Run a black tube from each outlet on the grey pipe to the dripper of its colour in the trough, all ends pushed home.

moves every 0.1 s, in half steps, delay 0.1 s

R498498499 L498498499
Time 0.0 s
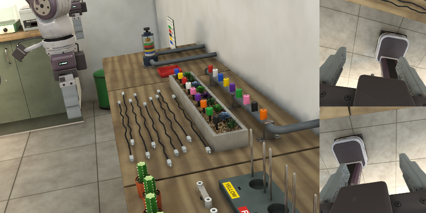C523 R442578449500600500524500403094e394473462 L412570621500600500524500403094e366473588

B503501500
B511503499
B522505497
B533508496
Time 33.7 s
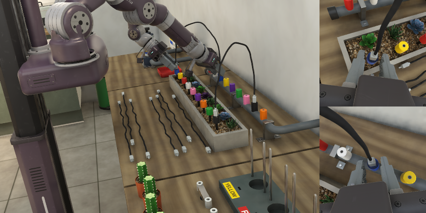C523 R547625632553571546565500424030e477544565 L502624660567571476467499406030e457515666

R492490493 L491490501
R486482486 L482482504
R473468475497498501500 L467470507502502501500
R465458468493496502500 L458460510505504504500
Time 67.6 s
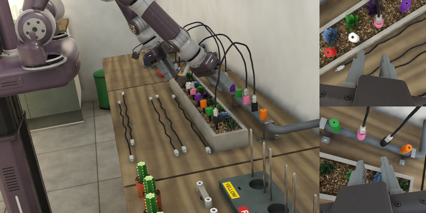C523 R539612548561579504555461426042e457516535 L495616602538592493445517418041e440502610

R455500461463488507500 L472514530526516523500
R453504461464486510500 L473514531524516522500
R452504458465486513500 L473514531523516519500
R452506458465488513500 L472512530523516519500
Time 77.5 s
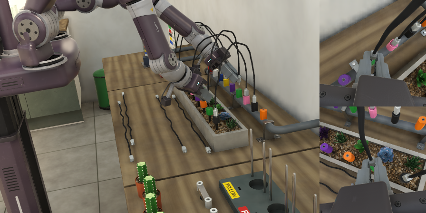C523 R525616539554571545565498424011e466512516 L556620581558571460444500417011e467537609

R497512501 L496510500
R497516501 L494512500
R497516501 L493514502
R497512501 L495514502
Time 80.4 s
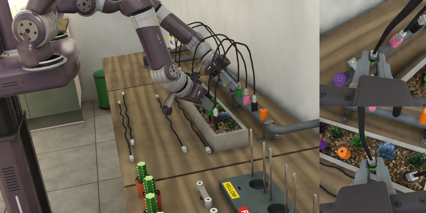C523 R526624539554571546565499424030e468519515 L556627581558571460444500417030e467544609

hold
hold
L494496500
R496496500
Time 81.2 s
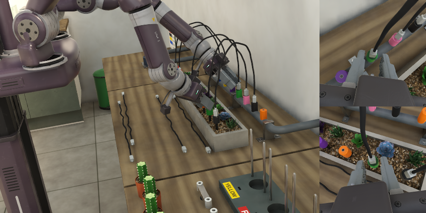C523 R522619536554572545566498425030e466515514 L553622584558572461444500417030e467537610

R464462476488494504500 L462462537510506508500
R467472479480490507500 L464470544517508511500
R472482483475486510500 L464480549522510515500
R475490486470484510500 L463488552525512518500
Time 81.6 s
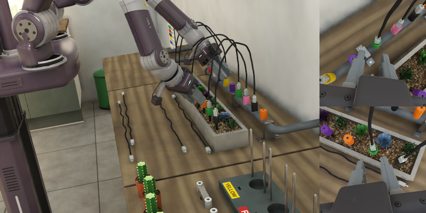C523 R516614532548579539570492429030e462505513 L547617592551579466440505420030e465525614

R475496486468482511500 L457490556529512520500
R475500488468482511500 L450492558529512520500
R472504489468484511500 L443494555529512520500
R474506490468484511512 L436498555529512520512
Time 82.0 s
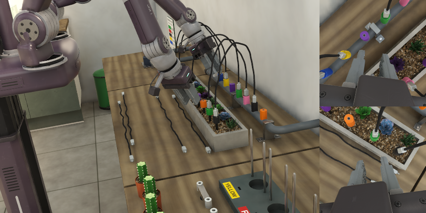C523 R511614529537590525579484441030e461499517 L537615603538590479432512428030e464516616

R474508490468484511500 L433500554529512520500
R473510492468484511500 L430500555529512520500
R475514493468484511500 L426502553529512520500
R475516493468482511500 L424504553529512520500
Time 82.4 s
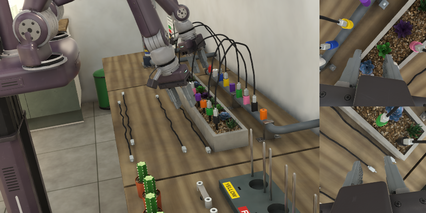C523 R506617527526596505588478458042e463497523 L521616615523597497423516438042e461509617

R474518495468482511500 L421506551528512521500
R474518495468484511500 L419506551530512522500
R476518495468484511500 L419508551531512520500
R477520493469484509500 L420510549529514520500
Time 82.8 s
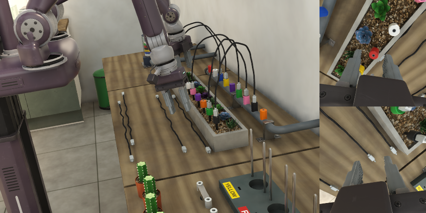C523 R502620526519597487593478472042e468499530 L507617624511599513416516448042e458505616

R477520493469484509500 L420512547529514520500
R478520496468484511500 L421514545529512520500
R480520497468484511500 L424514542530512518500
R481522495470482512500 L429516540530512518500
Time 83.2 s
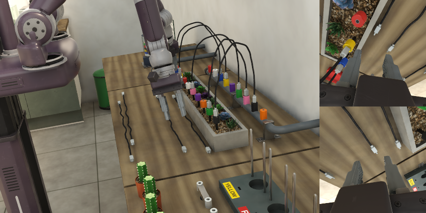C523 R497626525514592465598482490042e472505540 L489621635499594534409513460042e458504615

R482520495470484510500 L435518535528512517500
R487518495473486509500 L443518532526512516500
R491514496481490506500 L457514522518508513500
R493508497488492504500 L474510513512504509500
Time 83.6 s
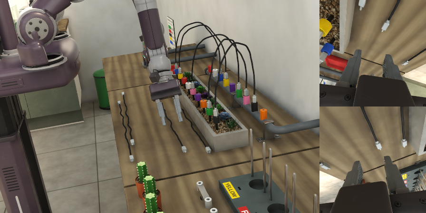C523 R495629524512587452599487501042e473512547 L480624640493588548406509468042e459509613

R494504500493496502500 L487504506507502503500
hold
R498498499
hold
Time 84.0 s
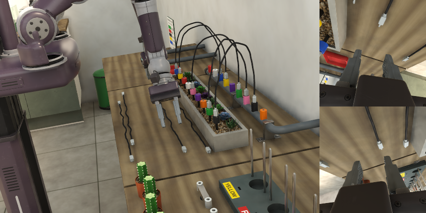C523 R495630524512585449599488503042e473513549 L478625641492586550405509469042e459510613

B501499500
B506493499
B514482498
B520475498
B520476498
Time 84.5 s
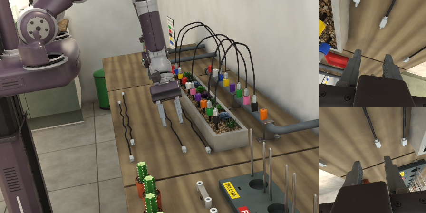C523 R498629521513585449599487503042e479513543 L482625638493586550405509470042e465510607

B512486499
hold
hold
L486496510498500499500
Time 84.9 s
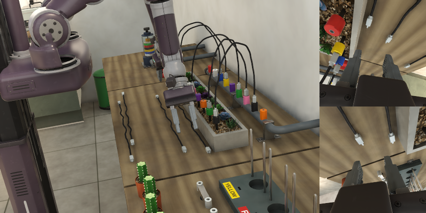C523 R504630515512585449599488503042e482513540 L488625632492586551405509470042e469509604

hold
hold
hold
hold
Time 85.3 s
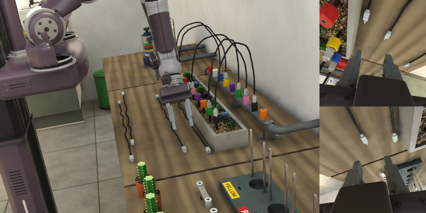C523 R504630515512585449599488503042e483513540 L488625632492586550405509470042e469510604

hold
hold
hold
R499502497495498502500 L492504504504502501500
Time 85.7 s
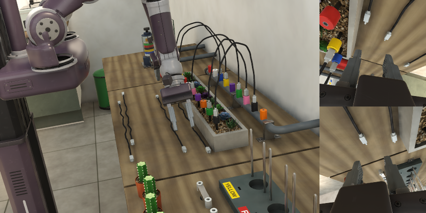C523 R504630515512585449599488503042e483513540 L488625632492586550405509470042e469510604

R497506497490494503500 L484508509509504505500
R493510497483490506500 L473516516515508510500
R489514496476486508500 L464524521522510515500
R491518497473486509500 L463534520524512515500
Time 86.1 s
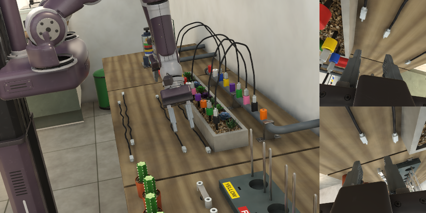C523 R503632515512579440599493511042e483519544 L483628635489580560403505475042e471516602

R493520495476486508500 L470540519523512513500
R495516496483490506500 L478538513516508508500
R497512497490494503500 L487530506509504505500
R498506499496498500500 L490516503
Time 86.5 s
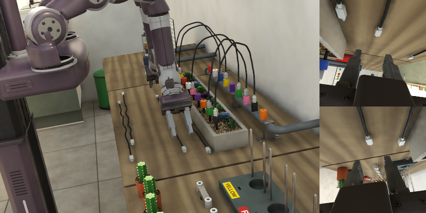C523 R502635514513571431598500518042e483527549 L479636638487571569402501481042e473527599

L496504500
hold
hold
hold
R498506499500500500483 L498506499500500500483
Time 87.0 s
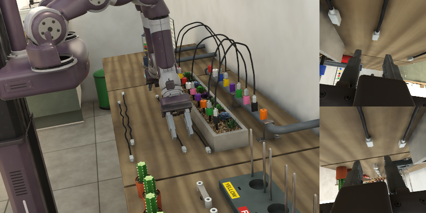C523 R502636514513571430598500518042e483528549 L478637639487571569402500482042e473528599

R498516499 L498516499
R498528499 L500526500500502500500
R497534501 L500532500
R497532501 L498532499
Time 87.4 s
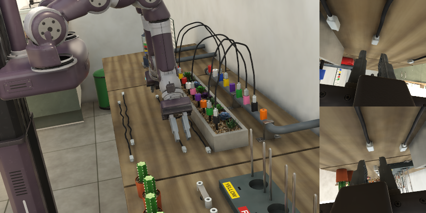C523 R502642514513570430598500518025e484533550 L479642639487571570402500482025e474533599

R498526499 L496526499
R498518499 L498518499
R498510499 L498510499
hold
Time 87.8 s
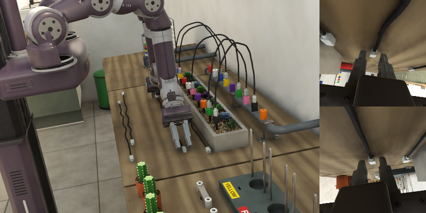C523 R502646514513570430598500518025e484538550 L478647639487571570402500483025e474538599

hold
R498498499500502500475 L498498499501500498475
hold
hold
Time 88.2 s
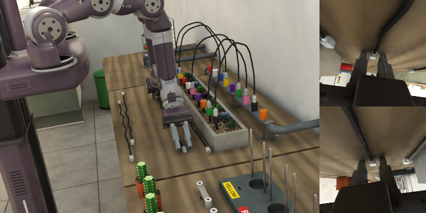C523 R502646514512570430598500517011e484538550 L478647638488571570402500483011e474538599

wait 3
L497498501
R498490499504500501500 L496490500496500499500
R500480500508500501500 L494478500493500497500
R501464498515500501500 L487460500486500493500
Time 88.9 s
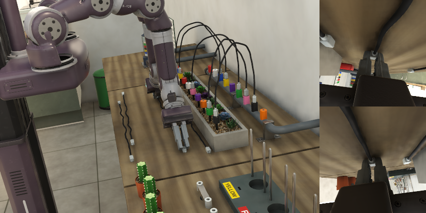C523 R502645514512572432598500517011e484535549 L478646639488572569402501483011e474535600

R503454497521500501500 L483450500481498489500
R503450497527500502500 L483444500476498485500
R503450499532502501500 L484442498472498483500
R504450500532502499500 L486442497470496483500
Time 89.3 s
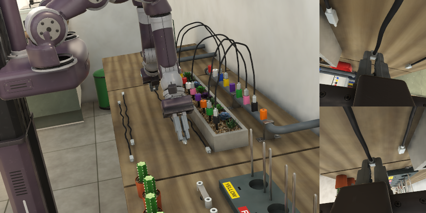C523 R503635514512584447598497517011e484518540 L475634638497584554402508481011e469516607

R506452500532504499500 L491442497473494481500
R507454503533504497500 L495442496473494481500
R509456503532506495500 L498444495473492481500
R509458505531506492500 L501446496473492481500
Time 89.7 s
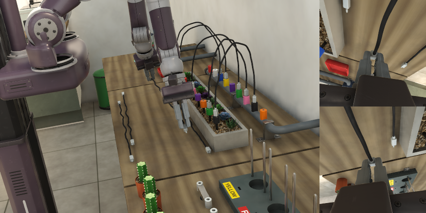C523 R505626514513593465599492514011e481504529 L474623637506592538404516476011e458500615

R507462505528506493500 L504452495477494483500
R505472504521506495500 L503466497483494489500
R503484503514504497500 L501478498489496494500
R502494501 L503490499495498496500
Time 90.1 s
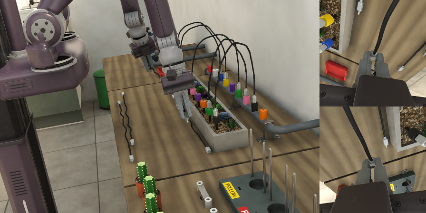C523 R507619515516597483599485508011e478497523 L475614636514596524408521468011e450492619

hold
R498498499
hold
hold
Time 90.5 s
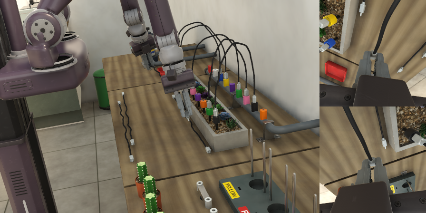C523 R507619515516597483599485508011e478497523 L475614636515596524408522468011e449491619

hold
R499492502505502498500 L501490498497498497500
R503484503512506496500 L505480498492496493500
R504474508519510494500 L511466493483494487500
R507464511527512491500 L518456492477490483500
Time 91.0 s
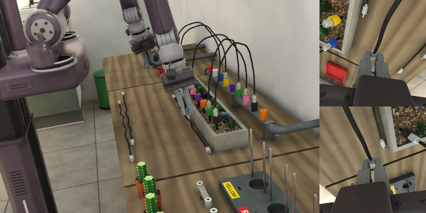C523 R508615517519598492598481501011e476494520 L477609635520597516411525462011e445488620

R511458517530514488500 L524450488475488482500
R511460521532518488500 L532450484473486481500
R511464528532520488500 L540454479473484481500
R511466534532520488500 L548460475475484482500
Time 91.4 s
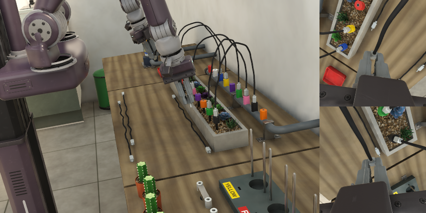C523 R511607522528595511595474484011e470488515 L485599631532595501419528448011e437483621

R508466541531522490500 L554464471475484482500
R507468545529524490500 L558468466475484482500
R506474551528524489500e488496504 L563472462476482485500e501510492
R505476555527526491500 L569476459476482485500e509516488
